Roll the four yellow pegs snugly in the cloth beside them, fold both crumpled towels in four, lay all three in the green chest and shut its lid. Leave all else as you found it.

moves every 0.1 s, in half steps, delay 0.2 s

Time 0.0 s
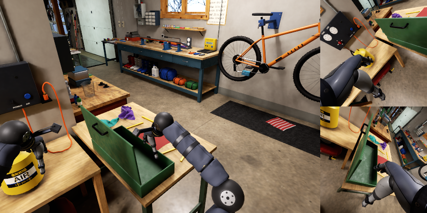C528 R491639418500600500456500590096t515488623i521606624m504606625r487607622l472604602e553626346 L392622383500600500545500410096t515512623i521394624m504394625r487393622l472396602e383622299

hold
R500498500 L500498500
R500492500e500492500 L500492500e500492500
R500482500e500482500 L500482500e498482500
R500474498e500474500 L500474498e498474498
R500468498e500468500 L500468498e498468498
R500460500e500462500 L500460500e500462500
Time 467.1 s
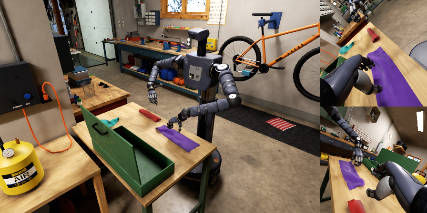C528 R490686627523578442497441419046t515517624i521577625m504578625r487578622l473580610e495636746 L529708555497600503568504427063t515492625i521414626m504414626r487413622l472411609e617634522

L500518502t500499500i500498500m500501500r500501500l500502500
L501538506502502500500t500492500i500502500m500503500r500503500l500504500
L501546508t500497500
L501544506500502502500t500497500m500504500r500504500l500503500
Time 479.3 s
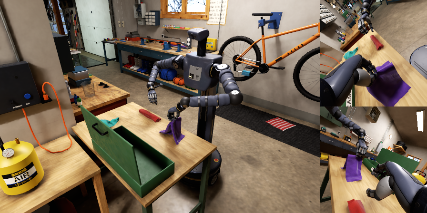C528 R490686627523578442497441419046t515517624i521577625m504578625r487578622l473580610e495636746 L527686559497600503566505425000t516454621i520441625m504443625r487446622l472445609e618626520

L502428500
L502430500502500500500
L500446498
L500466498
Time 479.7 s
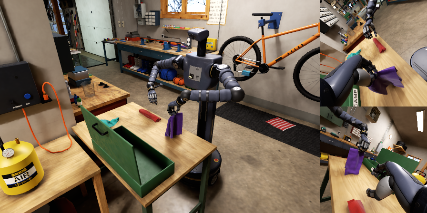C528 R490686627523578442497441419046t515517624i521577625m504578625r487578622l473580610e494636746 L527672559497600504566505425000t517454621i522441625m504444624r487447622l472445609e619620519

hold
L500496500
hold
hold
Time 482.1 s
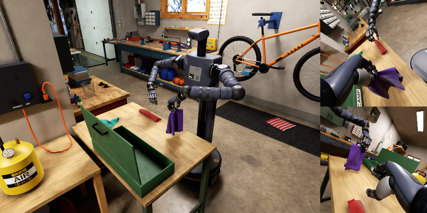C528 R490686627523578442497441419046t515517624i521577625m504578626r487578622l473580610e494636746 L527668558497600504566505425000t517454621i522441625m504445624r487447622l472445609e619618519

hold
hold
hold
hold
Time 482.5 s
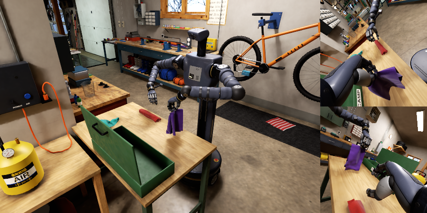C528 R490686627523578442497441419046t515517624i521577625m504578626r487578622l473580610e494636746 L527668558497600504566505425000t517454621i522441625m504445624r487447622l472445609e619618519

hold
hold
hold
hold
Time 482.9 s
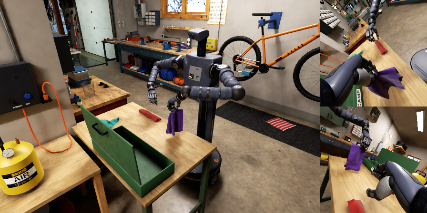C528 R490686627523578442497441419046t515517624i521577625m504578625r487578622l473580610e494636746 L527668558497600504566505425000t517454621i522441625m504445624r487447622l472445609e619618519

hold
hold
hold
hold
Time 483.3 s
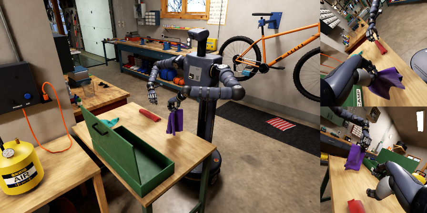C528 R490686627523578442497441419046t515517624i521577625m504578626r487578622l473580610e494636746 L527668558497600504566505425000t517454621i522441625m504445624r487447622l472445609e619618519

hold
hold
hold
hold
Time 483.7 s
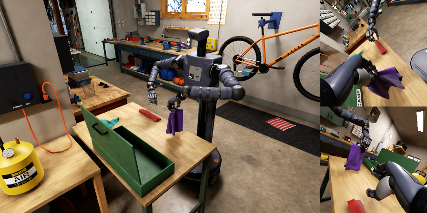C528 R490686627523578442497441419046t515517624i521577625m504578625r487578622l473580610e494636746 L527668558497600504566505425000t517454621i522441625m504445624r487447622l472445609e619618519

hold
R500498498502500496500 L498496500500498500500
R497496494501502492500 L496494500500494500500
R495494489503504488500 L494488499500486500500
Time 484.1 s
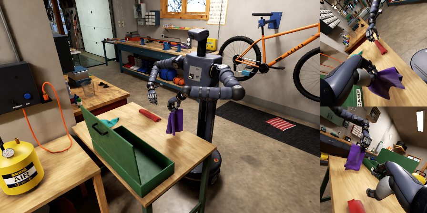C528 R490686627524578443496442419046t515517624i521577625m504578625r487578622l473580610e494636746 L527667558497600504566505425000t517454621i522441625m504445624r487447622l472445609e619618519

R494492485506508481500i500499500m500499500 L492482497500480500500
R492488481508510477500 L490478497500478502500
R492488479508508477500t500501500l499499500 L488476497500476500500
R491488477505508475500 L488476499500476500500
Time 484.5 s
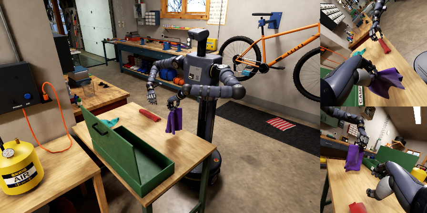C528 R489684624532577444485446417045t515517624i521577625m504577625r487578622l473580610e490634743 L525664558496600504575506435000t517454621i522441625m504445624r487447622l472445609e620616519

R491488477505510475500i500499500m500499500r500499500 L488476499500476500500
R491488477507510475500 L488478497500476500500e500476498
R491488475507510475500t500501500 L488476497500476500500
R493488475507510475500 L490476499500474500500
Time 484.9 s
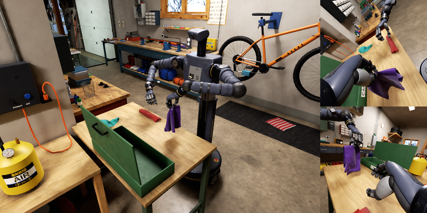C528 R488682619542572445470454416044t515517624i521576625m504576625r487577622l472579610e486633739 L522659557495600503586505450000t517454621i522441625m504445624r487447622l472445609e620612519

R493490475507510475500i500499500r500499500l500499500 L490478499500474500500
R493490477507510475500 L488476499500476502500
R493490475505510475500 L488478497500476500500
R493490475503510475500m500499500 L488476497498474500500
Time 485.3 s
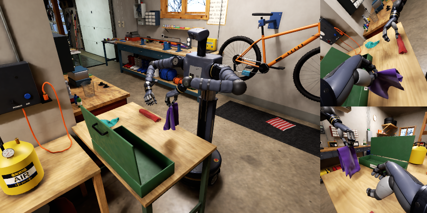C528 R487679613551567446456466417043t515518624i521575625m504576625r487576622l472578610e482632734 L520654557495600502594506467000t516454621i522441625m504445624r487447622l472445609e619608519

R495492474501510476500 L490478499498474500500
R495492476498512478500 L490476499500476500500
R495492476494514479500 L490476497500476500500
R495492474490516479500 L488476499500476500500
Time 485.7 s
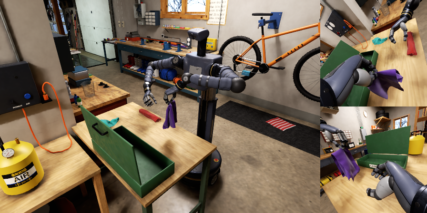C528 R485677608558557442444476421042t515518624i521575625m504575625r487576622l472578610e479634730 L517649557495600501599505485000t516454621i522441625m504445624r487447622l472445609e617605519

R497494474490516479500 L488478499500476500500
R497494474490516479500 L488478499500474500500
R497492472490516479500 L490478499500474500500e482478504
R497494472490516479500 L490478499500476500500e484476504
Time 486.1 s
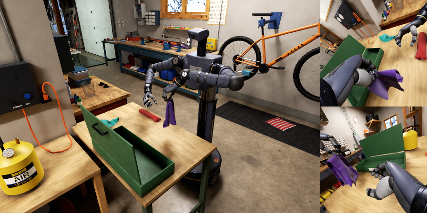C528 R485675601559543431432480429042t515518624i521575625m504575625r487576622l472578610e481642728 L515644556494600500600506504000t516453621i522441625m504445624r487447622l472445609e613602520

R497494472492516479500 L490478499500476500500
R499494472492514479500 L490476497500474500500
R499494470490514479500 L488476497500476500500
R499496470490516479500 L488478499500476500500
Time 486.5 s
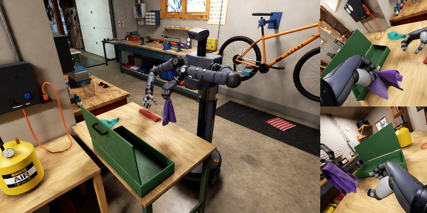C528 R484673594556527421421488440042t515518624i521575625m504575625r487576622l472578610e484651725 L512638556494600499597506525000t516453621i522441625m504444624r487447622l472445609e609597521

R499494470490516479500 L490478499500476500500
R501494472492514481500 L492478499498476500500
R501496474492512483500 L492482499500480500500
R500496480494510487500 L494488499500486500500
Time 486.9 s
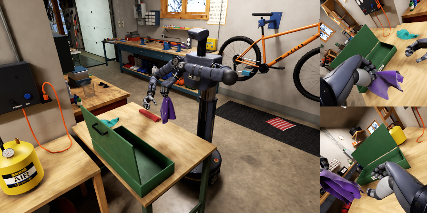C528 R483672588550515415414496449042t515518624i521575625m504575625r487576622l472578610e488660720 L510634555495600498592506540000t516453621i522441625m504444624r487447622l472445609e604593522

R499498488497506492500 L496492500500490500500
L498496500
hold
R502500500
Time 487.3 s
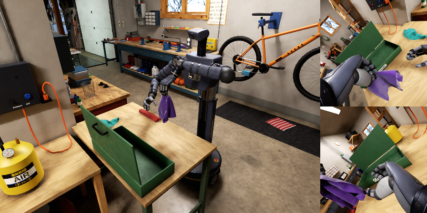C528 R483671585547509412412500453042t515518624i521575625m504575625r487576622l472578610e490665718 L509633555495600498588506547000t516453621i522441625m504444624r487447622l472445609e601592523

hold
hold
hold
hold
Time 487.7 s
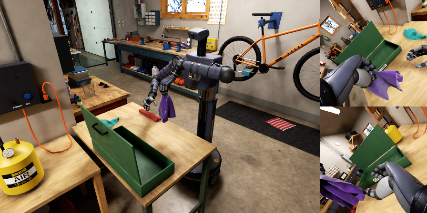C528 R483671585547509412412500453042t515518624i521575625m504575625r487576622l472578610e490665718 L509633555495600498588506547000t516453621i522441625m504444624r487447622l472445609e601592523

hold
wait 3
R502494500
R504486500r500499500l500499500
R510476497t500505500i500497500m500498500e496496498
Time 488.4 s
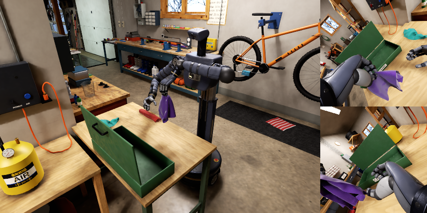C528 R483671585547509412412500453042t515518624i521575625m504575625r487576622l472578610e490664718 L509633555495600498588506547000t516453621i522441625m504444624r487447622l472445609e601592523

R515468494500498500500t500503500i500498500r500498500l500498500e490492497
R519464492t501506499i500497499e481484494
R519462490498498500500t500499500i500499500r500498500l500498500e477480490
R517464488498496500500t500503500i500498500m500499500e478484486 L500498500
